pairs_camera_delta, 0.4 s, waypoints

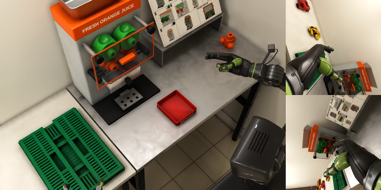R 279 -128 1253, -97 8 -23, -24 -52 82, 96, tips 15 -12 123, 24 105 124, 6 106 125, -10 40 70, -22 39 62. L -183 280 1002, -7 -89 46, 96 -19 -21, 96, tips 15 12 123, 24 -105 124, 6 -106 125, -10 -40 66, -22 -39 60. Base. Camera 1305, -2 -60 -80

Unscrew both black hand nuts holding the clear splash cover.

R: position x=-11 y=-1 z=-5 rotation rx=-17.8 ry=-9.5 rz=-2.1 grip=-32 thumb thumb_x=+0 thumb_y=+22 thumb_z=+1 index index_x=+0 index_y=-23 index_z=+1 middle middle_x=+0 middle_y=-21 middle_z=+0 ring ring_x=+0 ring_y=+1 ring_z=-5 little little_x=+0 little_y=+0 little_z=-2 | L: position x=-5 y=-24 z=+15 rotation rx=+0.2 ry=-1.4 rz=+1.8 grip=-32 thumb thumb_x=+0 thumb_y=-21 thumb_z=+1 index index_x=+0 index_y=+23 index_z=+1 middle middle_x=+0 middle_y=+21 middle_z=+0 ring ring_x=+0 ring_y=+0 ring_z=+0 little little_x=+0 little_y=+0 little_z=+0 | base forward=+0 left=+0 turn_left=+0.0
